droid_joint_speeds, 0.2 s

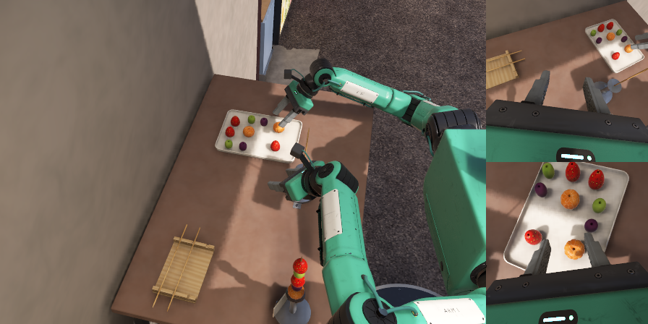R joints -12 53 32 114 -110 78 -12, 502 -545 73, 61 18 -77, 28 -96 -1, 53. L joints 115 19 -101 118 -117 49 69, 522 -122 259, 51 -57 -65, -74 -67 0, 53. Torso joints 599. Base. Camera 608 678 1228, 1 -66 -75, -100 -2 0

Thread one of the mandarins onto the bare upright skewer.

[-0.06, -0.07, -0.04, -0.07, -0.11, -0.11, -0.09, 0.51, 0.00, 0.00, 0.00, 0.00, 0.00, 0.00, 0.00, 0.52, 0.000, 0.000, 0.000, 0.00]
